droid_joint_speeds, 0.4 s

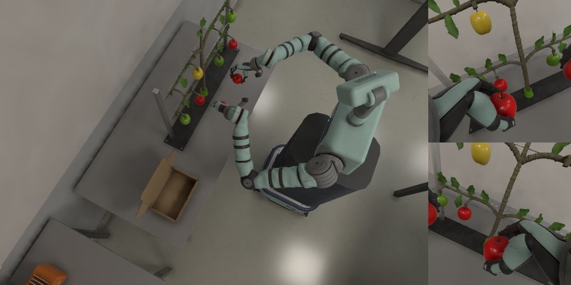R joints 66 48 -48 105 70 -82 103, 571 -81 261, 8 42 -90, 99 -10 4, 44, tips 12 10 104, 17 67 105, 3 67 105. L joints 53 34 -27 105 67 -99 95, 571 90 259, 8 -42 -90, -99 -11 -4, 42, tips 12 -12 105, 18 -66 105, 4 -66 105. Torso joints 259. Base. Camera 333 674 1576, 14 -29 -95, -89 -45 1

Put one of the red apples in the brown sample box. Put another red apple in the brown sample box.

[0.00, -0.03, -0.03, -0.04, 0.09, 0.03, -0.15, 0.63, 0.000, 0.000, 0.000, 0.000, 0.000, 0.000, 0.000, 0.000, 0.000, 0.01, -0.03, -0.05, -0.05, 0.08, 0.02, -0.13, 0.66, 0.000, 0.000, 0.000, 0.000, 0.000, 0.000, 0.000, 0.000, 0.000, 0.000, 0.000, 0.000, 0.000]
